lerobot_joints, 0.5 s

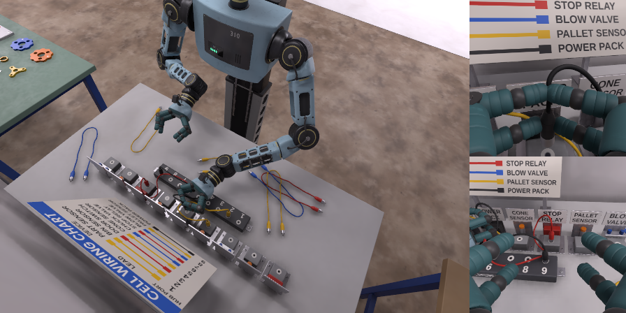R joints -1 25 -57 132 135 70 -31, 427 -50 182, 94 8 -34, 8 -100 0, 64, tips 19 -40 123, 19 40 124, -19 40 123, -19 -40 123. L joints 23 36 -59 89 115 35 21, 606 141 103, 98 -20 -8, -20 -98 0, 0, tips 19 5 106, 19 -6 107, -19 -12 108, -19 12 108. Torso joints 770. Base. Camera 807 419 930, -49 -24 -84, -52 85 6
{"right_j1.pos": -0.5, "right_j2.pos": 24.9, "right_j3.pos": -56.5, "right_j4.pos": 132.1, "right_j5.pos": 134.9, "right_j6.pos": 70.4, "right_j7.pos": -30.9, "right_grip.pos": 57, "right_thumb_x.pos": 18.6, "right_thumb_y.pos": -39.7, "right_thumb_z.pos": 123.2, "right_index_x.pos": 18.6, "right_index_y.pos": 40.3, "right_index_z.pos": 123.5, "right_middle_x.pos": -18.6, "right_middle_y.pos": 39.8, "right_middle_z.pos": 123.2, "right_ring_x.pos": -18.6, "right_ring_y.pos": -39.9, "right_ring_z.pos": 123.4, "left_j1.pos": 23.0, "left_j2.pos": 35.7, "left_j3.pos": -59.1, "left_j4.pos": 89.1, "left_j5.pos": 114.9, "left_j6.pos": 35.4, "left_j7.pos": 20.6, "left_grip.pos": 0, "left_thumb_x.pos": 18.6, "left_thumb_y.pos": 5.1, "left_thumb_z.pos": 106.4, "left_index_x.pos": 18.6, "left_index_y.pos": -6.0, "left_index_z.pos": 107.0, "left_middle_x.pos": -18.6, "left_middle_y.pos": -11.8, "left_middle_z.pos": 107.8, "left_ring_x.pos": -18.6, "left_ring_y.pos": 12.3, "left_ring_z.pos": 107.6, "t1.pos": 769.7, "forward.pos": 0.0, "left.pos": 0.0, "turn_left.pos": 0.0}

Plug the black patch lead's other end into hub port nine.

{"right_j1.pos": -0.5, "right_j2.pos": 24.9, "right_j3.pos": -56.5, "right_j4.pos": 132.1, "right_j5.pos": 134.9, "right_j6.pos": 70.4, "right_j7.pos": -30.9, "right_grip.pos": 57, "right_thumb_x.pos": 18.6, "right_thumb_y.pos": -39.7, "right_thumb_z.pos": 123.2, "right_index_x.pos": 18.6, "right_index_y.pos": 40.2, "right_index_z.pos": 123.3, "right_middle_x.pos": -18.6, "right_middle_y.pos": 39.8, "right_middle_z.pos": 123.2, "right_ring_x.pos": -18.6, "right_ring_y.pos": -40.3, "right_ring_z.pos": 123.3, "left_j1.pos": 22.7, "left_j2.pos": 35.3, "left_j3.pos": -59.1, "left_j4.pos": 88.8, "left_j5.pos": 114.5, "left_j6.pos": 35.8, "left_j7.pos": 20.7, "left_grip.pos": 0, "left_thumb_x.pos": 18.6, "left_thumb_y.pos": -2.0, "left_thumb_z.pos": 100.6, "left_index_x.pos": 18.6, "left_index_y.pos": 6.3, "left_index_z.pos": 96.1, "left_middle_x.pos": -18.6, "left_middle_y.pos": 2.6, "left_middle_z.pos": 96.3, "left_ring_x.pos": -18.6, "left_ring_y.pos": -2.3, "left_ring_z.pos": 96.3, "t1.pos": 769.6, "forward.pos": -0.1, "left.pos": 0.1, "turn_left.pos": 0.0}
